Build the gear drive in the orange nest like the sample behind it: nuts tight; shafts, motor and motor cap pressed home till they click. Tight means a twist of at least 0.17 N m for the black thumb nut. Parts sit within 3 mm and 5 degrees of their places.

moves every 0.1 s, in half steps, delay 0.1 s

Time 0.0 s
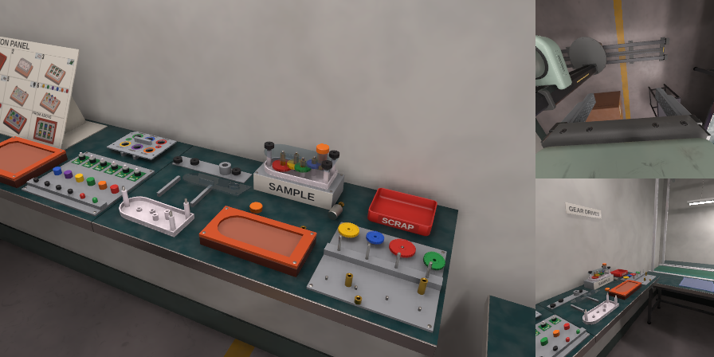C533 R399570327500600500590500457110e324503376

hold
B500498501
B500492505
B500485511
B500477516
B500470520
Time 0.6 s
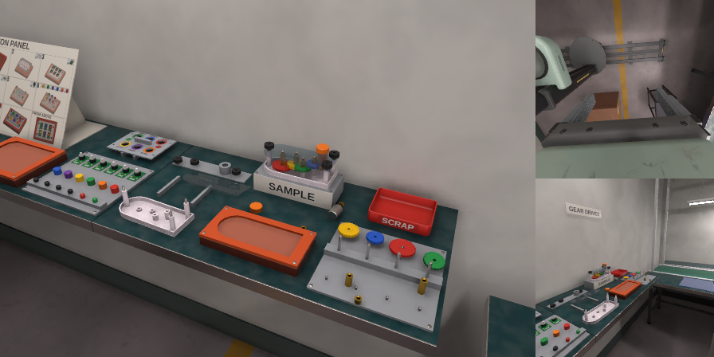C533 R406570327500600500592500460110e329503374

B499463525
B497456529
B496450533
B496446536
B494441539
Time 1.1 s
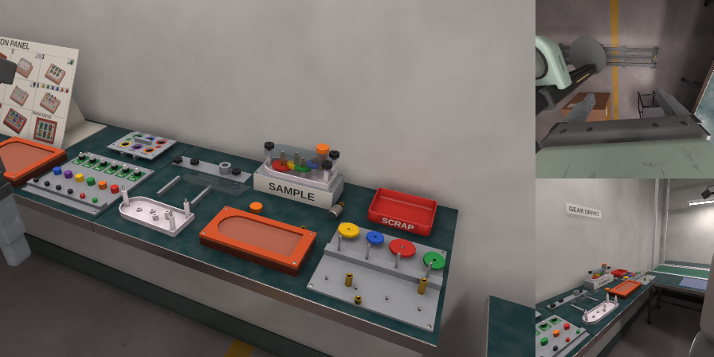C533 R434570328500600500596500471110e352503365

B490438541
B488435543
B486434544
B483433545
B481434545
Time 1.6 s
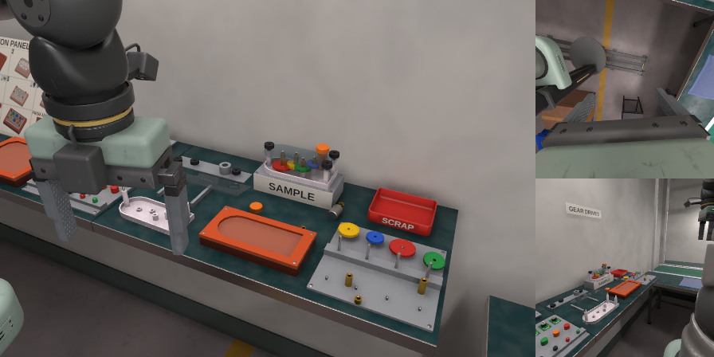C533 R472570329500600500599500487110e385503352

B479436545
B478438543
B476441541
B475446539
B477451537
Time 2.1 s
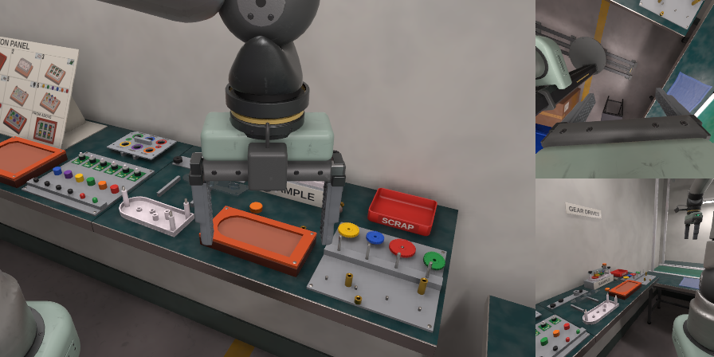C533 R507570330500600500600500504110e417503339

B478457533
B478463529
B481468525
B485474520
B488481515
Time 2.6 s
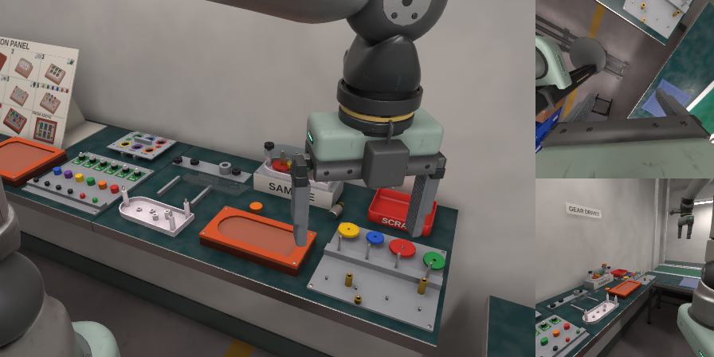C533 R527571332500600500599500515110e437503331

B491487511
B495493506
hold
hold
hold
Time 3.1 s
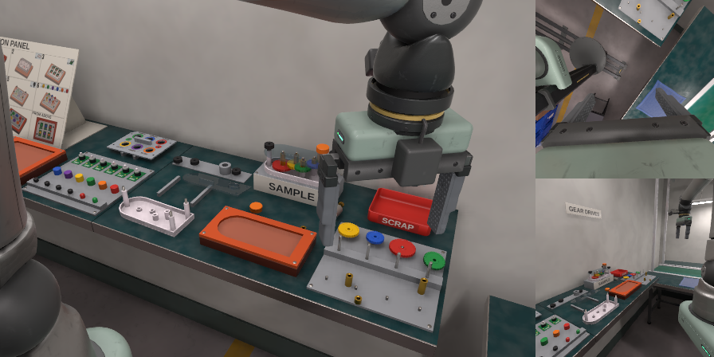C533 R531570332500600500599500517110e441503330

hold
hold
R487500530500496500478
R472500563500490500500
R457500592500484500500
R447504607500482500500
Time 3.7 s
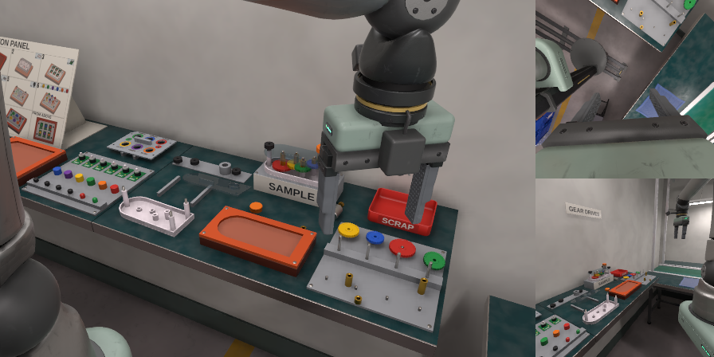C533 R526570342500600500598500522088e436502332

R441504612500480500500
R438506613500480500500
R435508610502482501500
R430510607502482501500
R426512605500480500500
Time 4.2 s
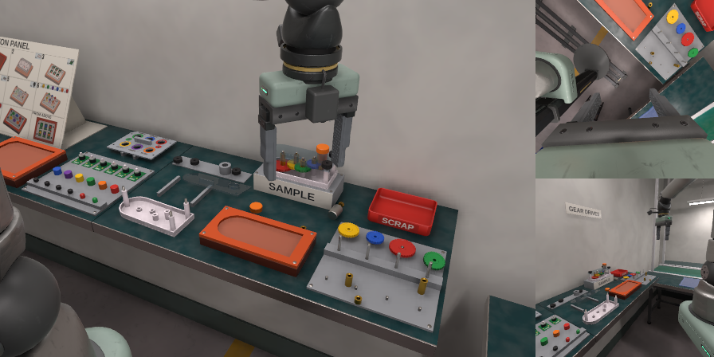C533 R509572373500600500592500539088e428501335

R425514604500480500500
R422516600502480501500
R419520595502480501500
R415524592500482500500
R414528591500482500500
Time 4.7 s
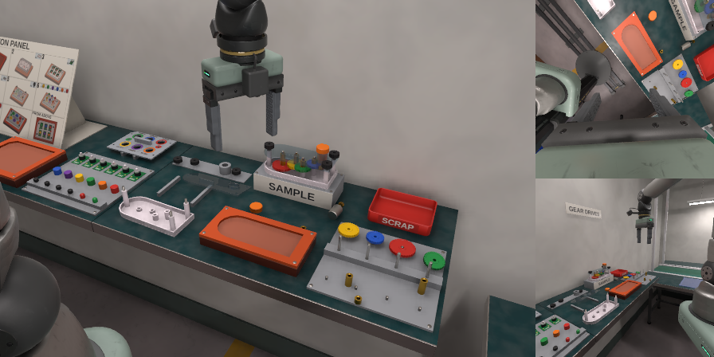C533 R487577401500600500583500556088e426501337

R413534586502480501500
R410538582502480501500
R410544579502480501500
R410550575500482500500e550508534
R412560568500482500500
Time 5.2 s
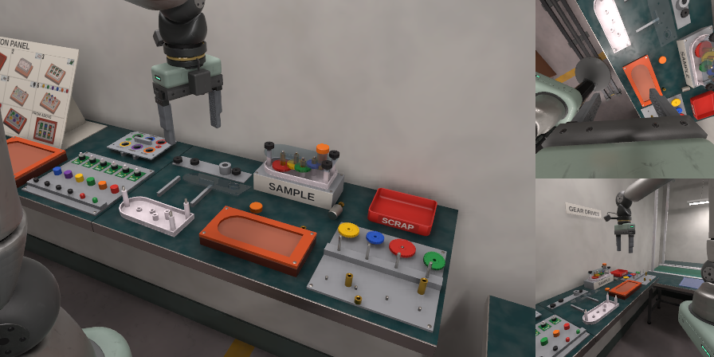C533 R462588424500600499571500571088e435503344

R417570562502480501500
R420584557502480501500
R431594548502482501500
R444604537502480501500
R458612527500480500500
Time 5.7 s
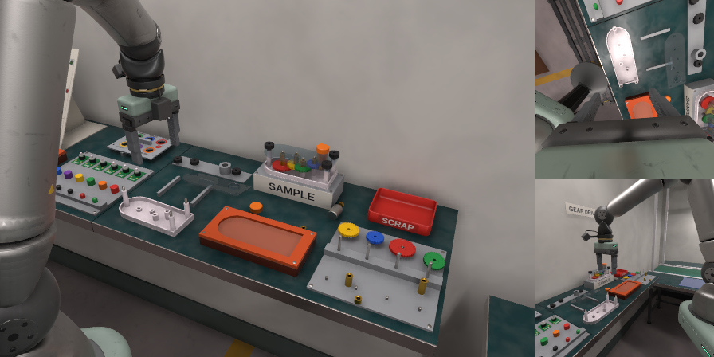C533 R441611440500600500557500582088e450510363

R473608518500484500500
R486594510502486501500e528538555
R494554501e519524530
R500516500
hold
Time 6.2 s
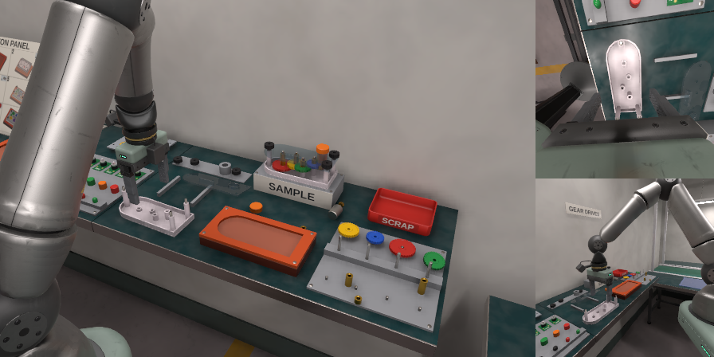C533 R435633443500600500546500589088e455518375

hold
hold
hold
R502516501
R502532501
R501544503
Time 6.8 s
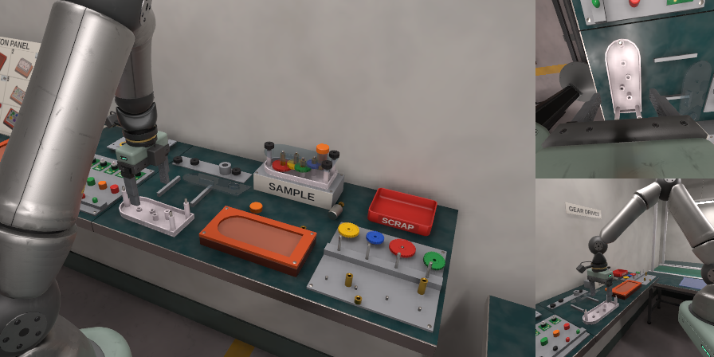C533 R435636443500600500546500589088e456519377

R500550500
R500548500
R500540500
R500526500
R500514500
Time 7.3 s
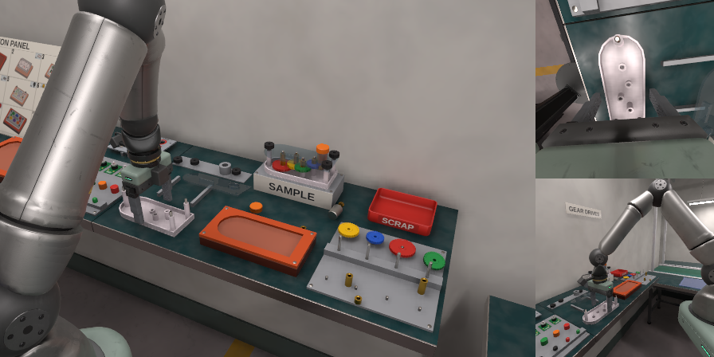C533 R435648443499600500546500589088e457524384

R500506500
hold
hold
R500500500499500497460
R500500500498500499460
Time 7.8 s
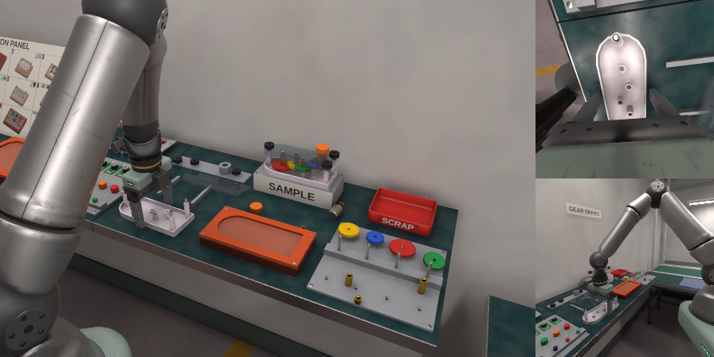C533 R435649443500600500546500589088e457525385

R500500500500500500460
R500500500500500500490
R500500500500500500490
R500500500500500500490
hold
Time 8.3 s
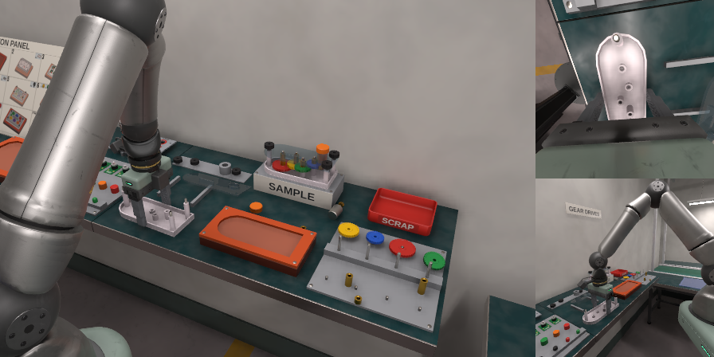C533 R435649443501600500546500589075e457525385

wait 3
R500492500
R504480498
R530460489
R559444477500498500500
R586454466e532476435
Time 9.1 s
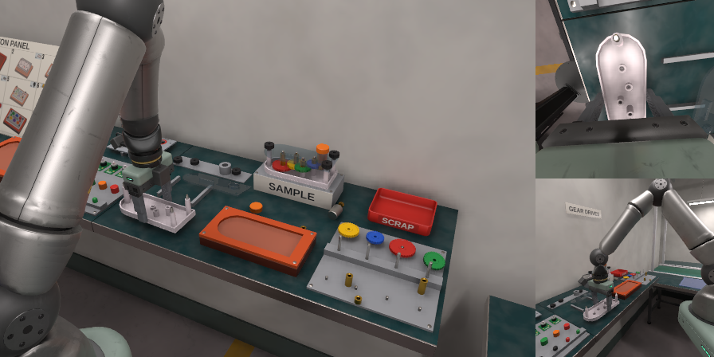C533 R440643441501600500546500589075e458520377

R602476461500498500500
R610492459
R609496458500498500500
R609500458
R610500459
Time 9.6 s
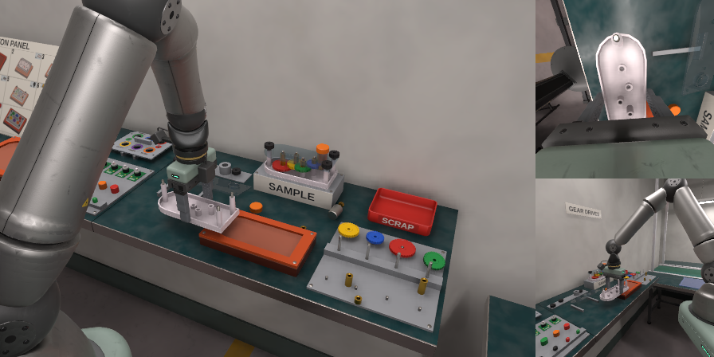C533 R469637430500600500544500590075e468518362

R610500459500498500500
R605502460e540512462
R582508469e535514473
R555512479e525512488
R526508491e512506496
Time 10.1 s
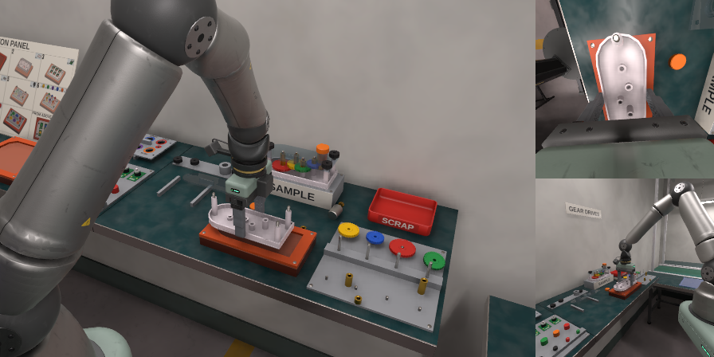C533 R495639420500600500543500590075e478521354

R507504497
hold
hold
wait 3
R499498502
hold
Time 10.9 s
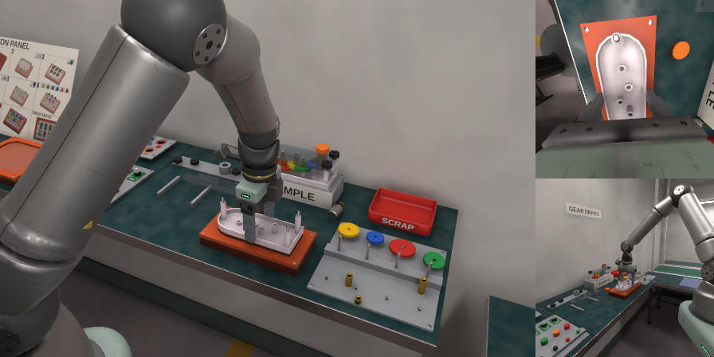C533 R497640419500600500543500590075e478521354

hold
hold
R500504500
R500510500
R500512500
R500510500
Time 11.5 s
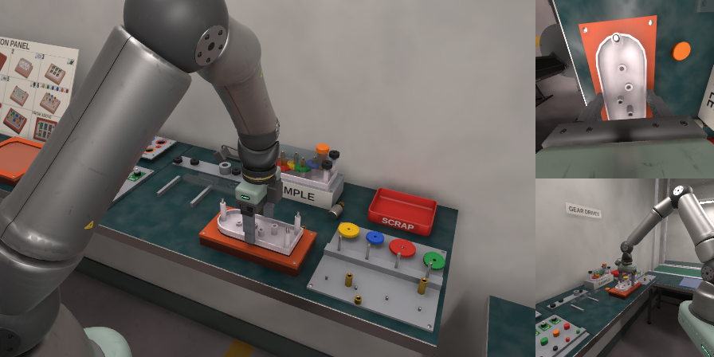C533 R497641420500600500543500590075e479522355

R500510500
R499508497
R499508497
hold
hold
R501498498
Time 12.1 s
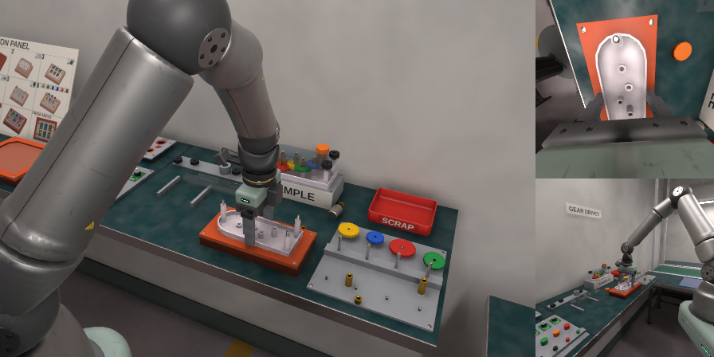C533 R497642420500600501543499590075e480522354

R499490497
R499488502
R500494500
hold
hold
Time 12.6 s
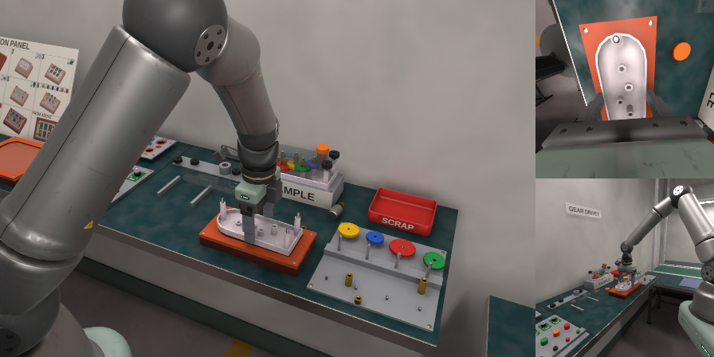C533 R497641420500600500543500590075e479522354

R500500500499500497500
R503504499498500496500
R501506498498500496500
R500508500
R500508500
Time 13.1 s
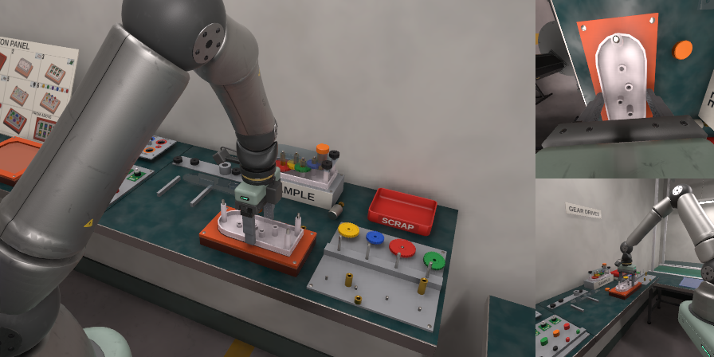C533 R497641419503600499543500590075e478522356

R500510500
hold
hold
R500496500
R498488499
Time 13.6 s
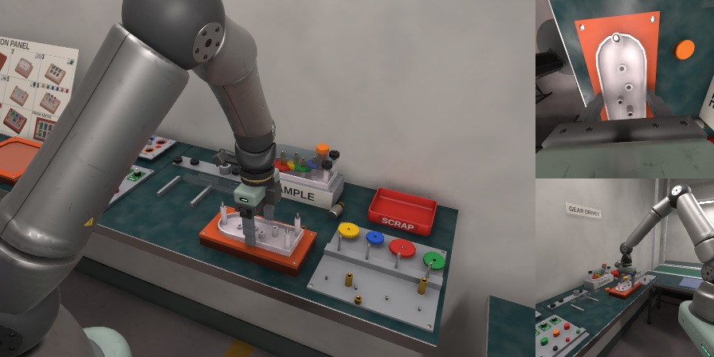C533 R497642419503600498543500590075e478522356

R498488499
hold
hold
hold
R500502500501500503500
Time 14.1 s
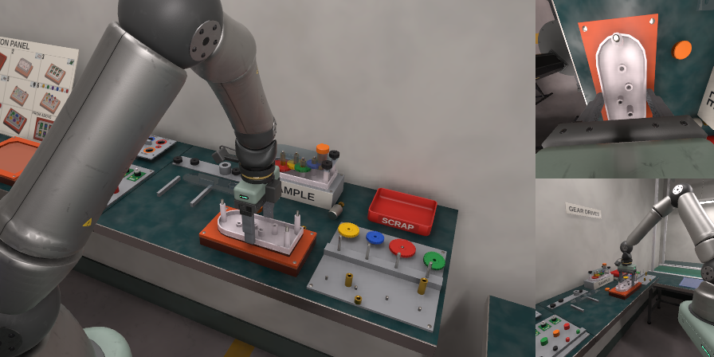C533 R497640419503600499543500590075e477521355

R499506502502500504500
R502508501502500504500
R500508500502500501500
R500506500
R500506500
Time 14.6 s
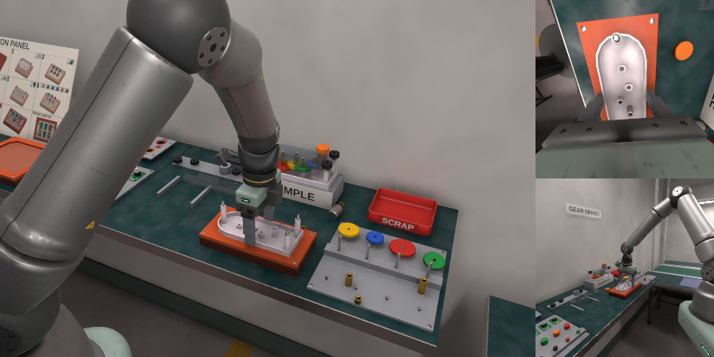C533 R497642419500600500543500590075e479522355

hold
hold
hold
R500500500500500500510
R500500500500500500507
hold
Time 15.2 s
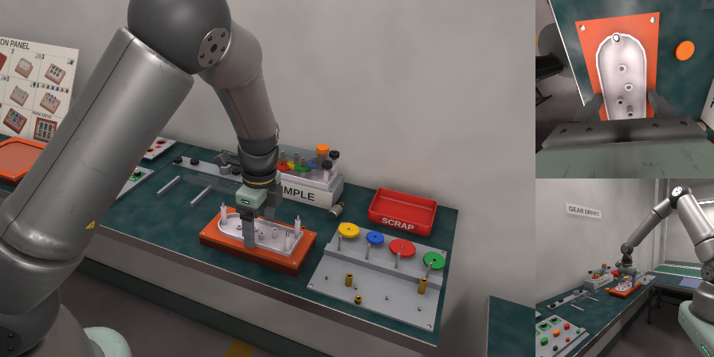C533 R497643419501600500543500590082e479523355

hold
R499494502
R499484502
R508460498500502500460
R523428494500506500460
R547420488500508500463
